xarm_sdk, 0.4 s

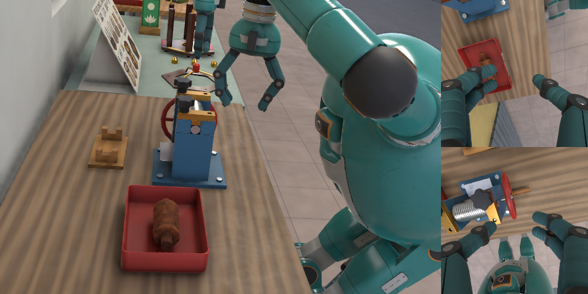R 467 -116 268, 1 1 -100, -19 -98 -1, 49, tips 0 -34 145, 12 32 147, -12 32 146. L 406 207 270, 1 0 -100, -95 31 -1, 49, tips 0 34 145, 12 -32 147, -12 -32 146. Base. Camera 580 1059 590, -15 -89 -44, -99 10 12
right.set_servo_cartesian([466.7, -116.3, 267.9, -179.2, -0.4, -10.9])
right.set_gripper_position(331)
right.move_thumb(0.0, -33.9, 145.2)
right.move_index(11.5, 32.2, 146.6)
right.move_middle(-11.5, 32.4, 146.4)
left.set_servo_cartesian([405.6, 207.1, 270.2, -179.7, 0.2, -107.8])
left.set_gripper_position(331)
left.move_thumb(0.0, 34.0, 145.2)
left.move_index(11.5, -32.4, 146.8)
left.move_middle(-11.5, -32.1, 146.4)
base.move(0.0, 0.0, 0.0)

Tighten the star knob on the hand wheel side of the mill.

right.set_servo_cartesian([414.9, -198.2, 272.8, -179.4, -0.4, 6.7])
right.move_thumb(0.0, -33.6, 145.1)
right.move_index(11.5, 32.0, 146.5)
right.move_middle(-11.5, 32.1, 146.4)
left.set_servo_cartesian([405.7, 207.0, 270.6, -179.7, 0.2, -107.8])
left.move_thumb(0.0, 33.9, 145.2)
left.move_index(11.5, -32.3, 146.9)
left.move_middle(-11.5, -32.2, 146.3)
base.move(-0.1, 0.0, 0.0)
